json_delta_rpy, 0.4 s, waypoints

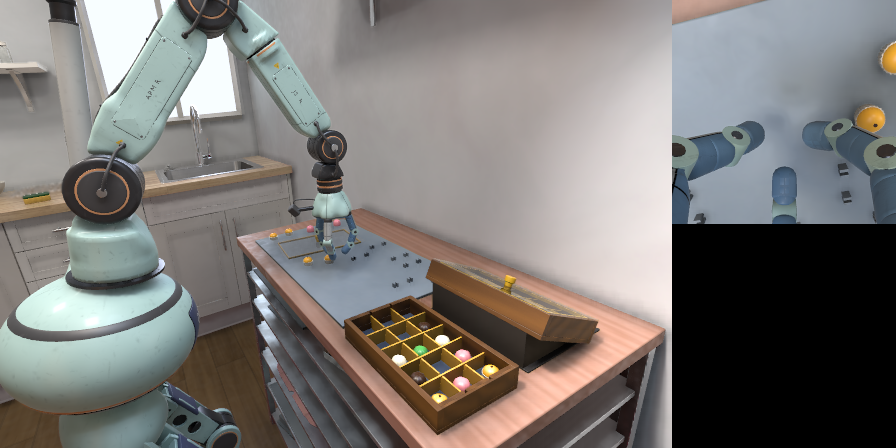R 408 -44 74, -1 -1 -100, 68 73 -1, 31, tips 0 -24 147, 20 11 147, -20 12 147. Base. Camera 28 -789 425, 44 84 -32, 87 -48 -8

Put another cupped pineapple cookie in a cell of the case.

{"arm": {"position": {"x": 17.1, "y": 70.4, "z": -12.7}, "rotation": {"roll": 0.2, "pitch": 0.0, "yaw": -2.1}, "thumb": {"thumb_x": 0.0, "thumb_y": 0.1, "thumb_z": -0.7}, "index": {"index_x": 0.1, "index_y": 0.4, "index_z": -0.2}, "middle": {"middle_x": -0.7, "middle_y": 0.1, "middle_z": 0.0}}}
